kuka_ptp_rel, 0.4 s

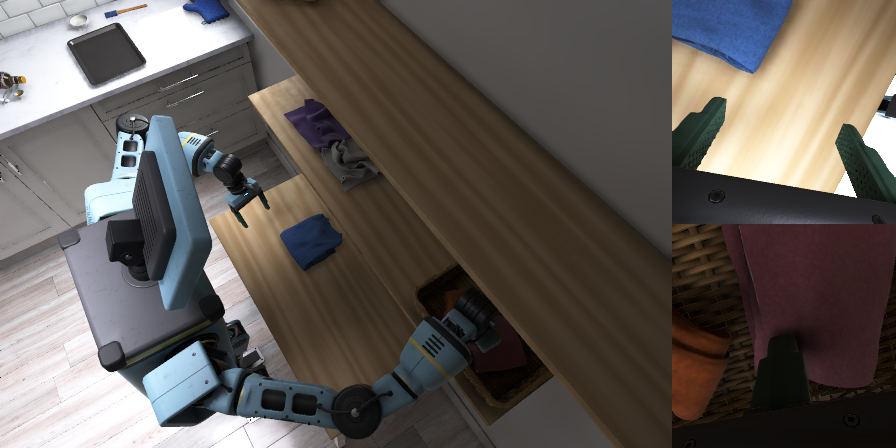R joints 108 47 -83 58 78 -96 12, 585 -485 1184, 20 -15 -97, -8 -99 14, 0. L joints 74 76 -87 129 83 -57 -25, 325 263 954, 10 -39 -92, -97 -26 0, 90. Torso joints 517. Base. Camera 158 -553 2236, 26 43 -87, 85 -53 -1

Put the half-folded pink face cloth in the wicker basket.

R: PTP_REL {A1 -0.19, A2 -0.08, A3 0.26, A4 1.74, A5 0.00, A6 -0.41, A7 1.77}
